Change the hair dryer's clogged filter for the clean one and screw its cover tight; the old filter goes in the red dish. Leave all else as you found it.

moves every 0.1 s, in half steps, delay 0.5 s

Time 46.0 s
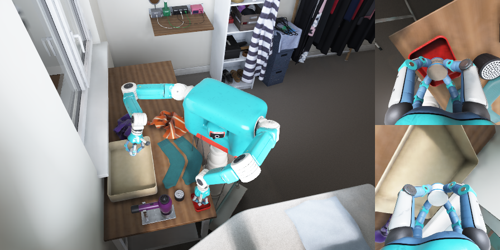C548 R421793467474593473405471491033t500477622i523500622m500524622r477500622e412754549 L517834412496600498416495446034t500524623i524500623m500476623r477500622e559723393

Ri483494492r517494492 Li487502495m501511496r511502496
Ri483494492r517494492 Lt500491496i488502495m501510496r510502496
R501496491502494501500t500512495i483494492r517494492 Lt500496498i495501498m500504498r505501498
R505496476502484501500i483494492r517494492 L502496501500498500500t500501500i501500500m500499500r499500500
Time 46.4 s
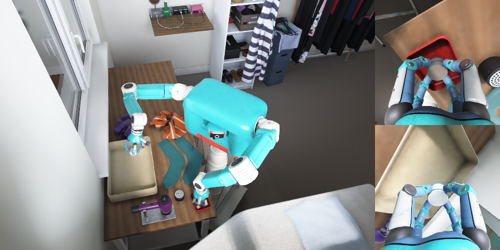C548 R421793467474593473405471491033t500477623i523500622m500524622r477500622e412754549 L517837413500600500416500446034t500524623i524500623m500476623r477500622e558727393

R510494451505466503500i483494492r517494492 L500496500500496500500t500502500i502500500m500498500r498500500
R517492424508446506500i483494492r517494492 Lt500503500i503500500m500497500r497500500
R529490405509432509500t500513494i483494492r517494492 L500492500t500504500i503500500m500496500r496500500
R537488396509424509500i483494492r517494492 L502482501t500507500i506500500m500493500r493500500
R546484395509418511500i483494492r517494492 L503464500499500504500i506500500r493500500
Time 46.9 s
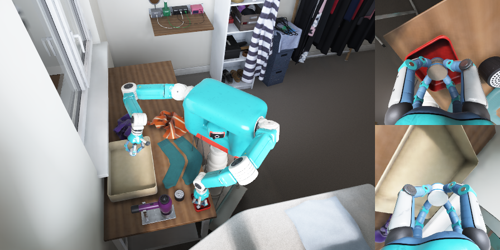C548 R421793466475593473405471490033t500477623i523500622m500524622r477500622e412755549 L517838413500600500416500446034t500524623i525500623m500476623r477500622e558727393

R557482396510416514500t500512495i483494492r517494492 L506448499497500508500
R565482402510416517500i483494492r517494492 L515438486491500513500m500498500
R573480407509416519500i483494492r517494492 L527434473487502518500
R580480415509416519500i483494492r517494492 L542430459485502521500e584446479
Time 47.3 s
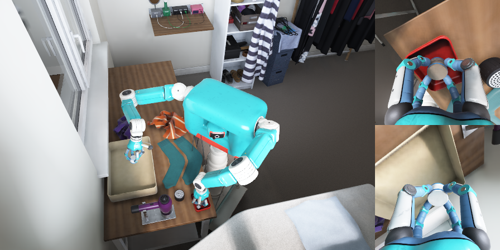C548 R425792451482594470416469455033t500477623i523500622m500524622r477500622e412757534 L517837412500600500417500444041t500528623i528500623m500473623r474500623e558727393

R586480421509416519500t500513494i483494492r517494492 L554430448482500522500e611462469
R591480427510416520500i483494492r517494492 L557430440479500519500e624474471
R592482433510418520500i483494492r517494492 L557430440478500517500m500499500e623478482
R578490443517430514500t500512495i483494492r517494492 L556430442481500509500e621482493
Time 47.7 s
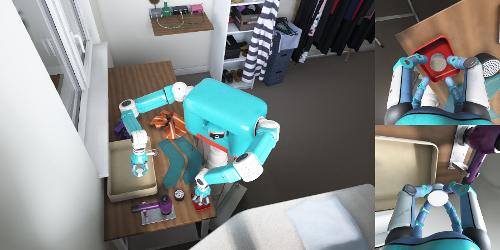C548 R437789428492595470462469413033t500477623i523500622m500524622r477500622e416756510 L518827411494600496417493444052t500533623i533500623m500467623r467500623e563717392

R560500450523446509500i483494492r517494492 L556430439486498502500e619488502
R537514458528466503500i483494492r517494492 L555430436490498497500e611486513
R515522469527484500500i483494492r517494492 L556430439492500494500e597484523
R503522482520496500500t500513494i483494492r517494492 L556430439493500493500e591494524
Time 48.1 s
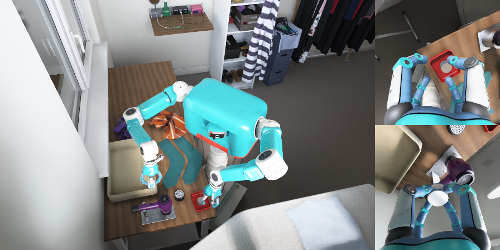C548 R455785410497596474526476406033t500477622i523500622m500524622r477500622e428750488 L528812399479596483419473447053t500533623i534500623m500467623r467500623e585708387

R499516494511500498500i483494492r517494492 L556430439493498493500e585498526
R498506499i483494492r517494492 L552432441493498493500
R497500500500500500500t500512495i483494492r517494492 L547436445493500493500
Ri483494492r517494492 L537450458
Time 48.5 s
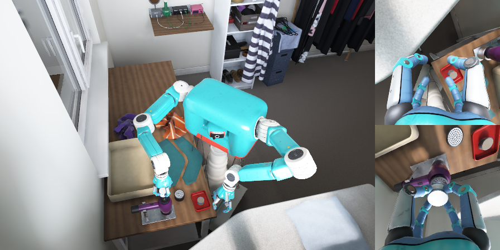C548 R469786399499599490563493423033t500477623i523500622m500524622r477500622e445744472 L541797385475593473421464450053t500533623i534500623m500466623r467500623e611704388

Ri483494492r517494492 L527466473
Ri483494492r517494492 L515480486
Ri483494492r517494492 L503490495
Rt500513494i483494492r517494492 L500496500
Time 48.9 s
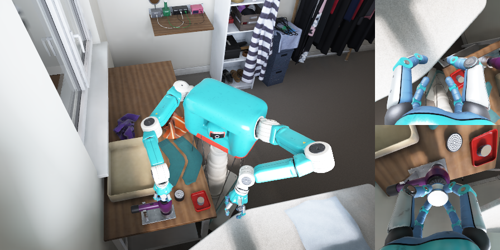C548 R470790397500600500565500424033t500477622i523500622m500524622r477500622e454744467 L553783372481593467420466451053t500533623i534500623m500466623r467500623e629703394

Ri483494492r517494492
Ri483494492r517494492
Rt500512495i483494492r517494492
R502496501i483494492r517494492
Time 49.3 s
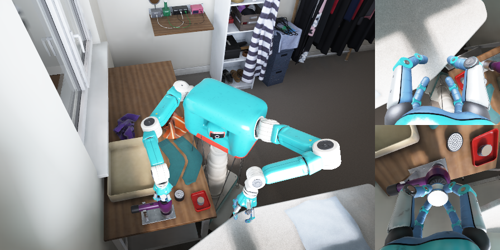C548 R469790396500600500565500424033t500477623i523500622m500524622r477500622e454744467 L559775365482592466419467452053t500533623i534500623m500466623r467500623e637704397

Ri483494492r517494492
Ri483494492r517494492
Ri483494492r517494492
Ri483494492r517494492
Ri483494492r517494492
Ri483494492r517494492
R502500504i483494492r517494492
R503506507i483494492r517494492
R501510506i483494492r517494492
R500512503500496500500i483494492r517494492
R502512501500480500500i483494492r517494492
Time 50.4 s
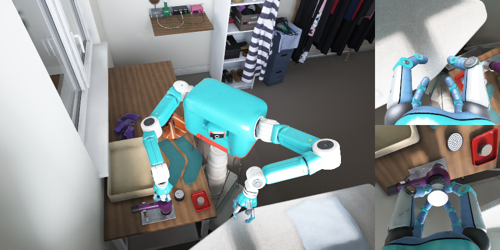C548 R469790396500600500565500424033t500477623i523500622m500524622r477500622e454744467 L559775364483592466419467452053t500533623i534500623m500466623r467500623e636704397

R502510501500462500500i483494492m501483492r517494492
R502510501500442500500i483494492m501483492r517494492
R500512500500424500500i483494492r517494492
R500514500500414500500i483494493r517494493
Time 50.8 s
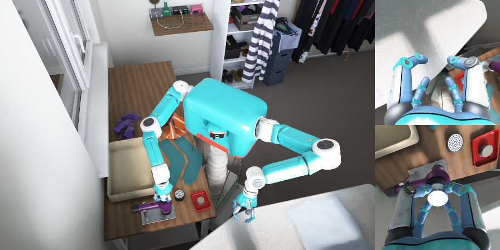C548 R469793397500600500565500424033t500477623i523500622m500524622r477500622e453746467 L559775364483592466419467452053t500533623i534500623m500466623r467500623e636704397

R502514501500414500500i483494492r517494492
R502512501500420500500i483494492r517494492
R502512501502436501500t500511496i483494493m501484493r517494493
R502512501502464501500i483494493m501484493r517494493
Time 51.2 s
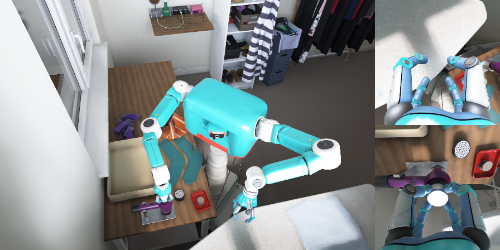C548 R470795397500600500587500450033t500477623i523500622m500524622r477500622e453747467 L559775365483592466419467452053t500533623i534500623m500466623r467500623e636704397

R502510501i483494493m501484493r517494493
R502504501t500512495i483494493m501484493r517494493
R502500501i483494493m501484493r517494493
R502500501i483494493m501484493r517494493
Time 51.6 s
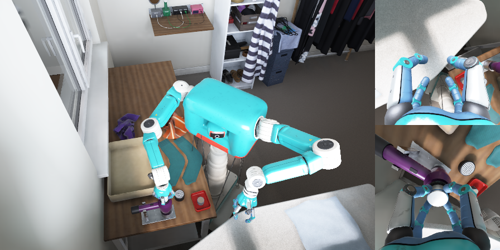C548 R469796397500600500600500508033t500477622i523500622m500524622r477500622e453747467 L559775365483592466419467452053t500533623i534500623m500466623r467500623e636704397

Ri483494493m501484493r517494493
Rt500513495i483494493m501484493r517494493
Ri483494493m501484493r517494493
Rt500512495i483494493m501484493r517494493
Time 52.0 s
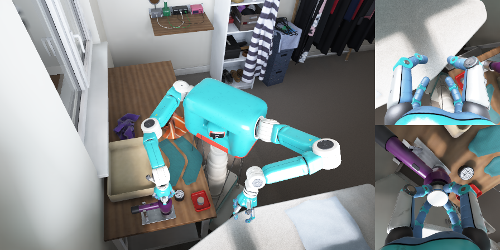C548 R469796397500600500598500518033t500477623i523500622m500524622r477500622e453747467 L559775365483592466419467452053t500533623i534500623m500466623r467500623e636704397

Ri483494493m501484493r517494493
Ri483494493m501484493r517494493
Ri483494493r517494493
Rt500508497i488497496m501489496r511497496
R502500501500498500500t500502499i497499499m500497499r503499499
R502500501500496500500t500499500i501500500m500501500r499500500
Rt500498500i502500500m500502500r498500500
R502496501t500497500i503500500m500503500r497500500e498494503
R502488501498500499500t500494500i505500500m500505500r495500500e494486501
R504476508496496499500t500485500i514500501m500514501r486500501e484488506
R513466524490488500500t500485500i515500501m500514501r485500501
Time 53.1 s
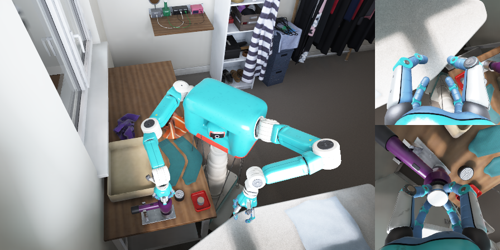C548 R469796397499600500598500519035t500477623i524500622m500525622r476500622e453747467 L559775365483592466419467452053t500533623i534500623m500466623r467500623e636704397

R523462541483482500500t500489500
R530478558476476503500m500506500
R536500570475472504500r497500500
R539530570474470506500
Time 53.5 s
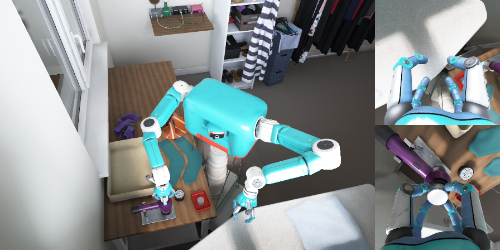C548 R470794397500600499598500521050t500468623i531500623m500531622r470500623e452745468 L559775364483592466419467452053t500533623i534500623m500466623r467500623e637704397

R538560567473470507500
R535580562474468509500
R533586558476468510500
R532586552483470510500
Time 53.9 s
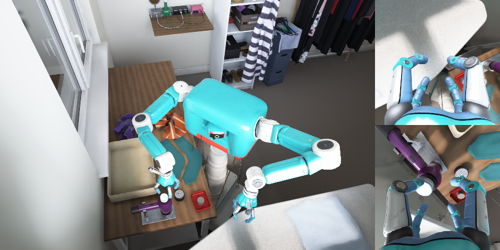C548 R474790406499599485594506534070t500458623i542500623m500541623r459500623e441746475 L559775365483592466419467452053t500533623i534500623m500466623r467500623e637704397

R528578547493474510500
R520556534497482508500
R514534522499488504500
R506516512
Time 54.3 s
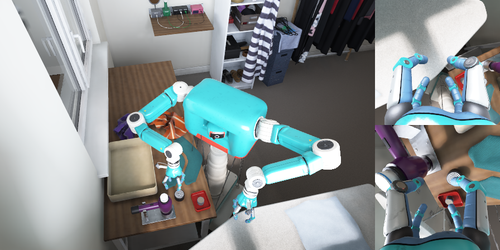C548 R482804419498594465583521552071t500458623i542500623m500542623r458500623e431755486 L559775365483592466419467452053t500533623i534500623m500466623r467500623e637704397

hold
hold
hold
hold
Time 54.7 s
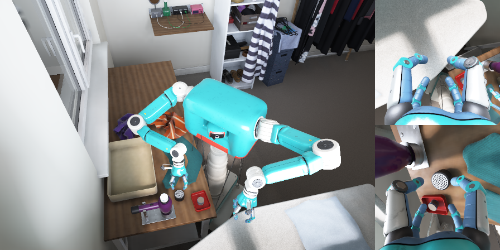C548 R487819427499591459571530563071t500458623i542500623m500542623r458500623e429765491 L559775364483592466419467452053t500533623i534500623m500466623r467500623e637704397

R499504494507502500500
R499514487516506499500
R499524474525510496500
R499534467535514496500
R499540467540516496500
R500540476537516497500
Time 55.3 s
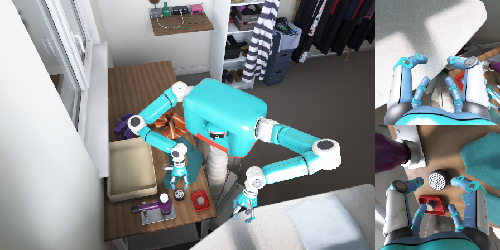C548 R487821428499592460571529565071t500458623i542500623m500542623r458500623e429766492 L559775365483592466419467452053t500533623i534500623m500466623r467500623e637704397

R499540487528512498500
R501540496518508498500
R500532500
R500522500502502501500
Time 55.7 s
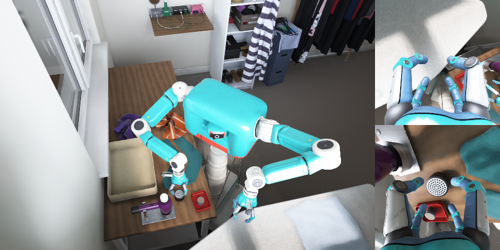C548 R487827423499598481577513563071t500458623i542500623m500542623r458500623e435766485 L559775365483592466419467452053t500533623i534500623m500466623r467500623e637704397

hold
hold
hold
R499498502
